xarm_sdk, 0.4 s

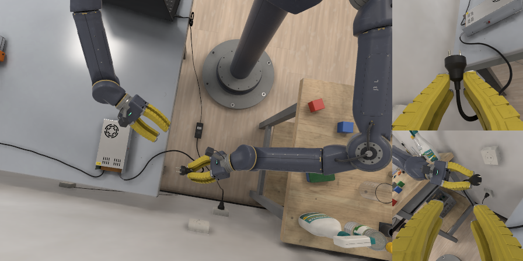R 690 -35 210, 4 92 -38, 78 -27 -57, 48. L 751 136 124, 70 -55 -45, -71 -51 -49, 17. Camera 688 122 1122, -8 -7 -99, -59 81 0
right.set_servo_cartesian([690.2, -35.2, 209.9, -124.0, -46.9, 23.8])
right.set_gripper_position(367)
left.set_servo_cartesian([750.8, 136.0, 124.2, -132.6, -48.5, -93.7])
left.set_gripper_position(127)

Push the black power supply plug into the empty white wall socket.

right.set_servo_cartesian([690.2, -35.3, 210.0, -124.0, -46.9, 23.8])
right.set_gripper_position(361)
left.set_servo_cartesian([763.5, 155.0, 114.3, -141.8, -54.8, -70.6])
left.set_gripper_position(0)
